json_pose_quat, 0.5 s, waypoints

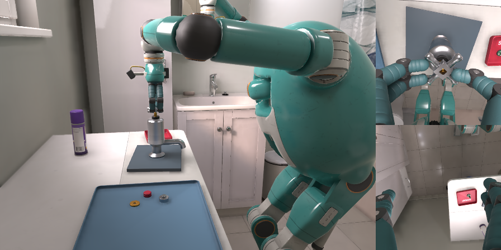R 275 -343 329, 0 0 -100, 0 100 0, 126, tips 0 -75 146, 12 74 147, -12 74 147. L 490 31 163, 0 -1 -100, 5 -100 1, 30, tips 0 26 130, 12 -20 131, -12 -22 131. Base. Camera 469 931 374, -8 -96 -28, -100 9 0
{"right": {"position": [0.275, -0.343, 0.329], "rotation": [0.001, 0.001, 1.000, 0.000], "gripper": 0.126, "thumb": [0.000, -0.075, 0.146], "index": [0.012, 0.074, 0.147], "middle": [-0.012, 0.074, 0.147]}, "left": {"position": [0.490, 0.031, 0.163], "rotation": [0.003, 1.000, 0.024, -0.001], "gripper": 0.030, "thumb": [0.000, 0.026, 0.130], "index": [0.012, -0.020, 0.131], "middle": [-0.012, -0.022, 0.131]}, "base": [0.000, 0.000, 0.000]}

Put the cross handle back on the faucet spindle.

{"left": {"position": [0.490, 0.031, 0.153], "gripper": 0.015, "thumb": [0.000, 0.019, 0.127], "index": [0.012, -0.014, 0.128], "middle": [-0.012, -0.014, 0.127]}}
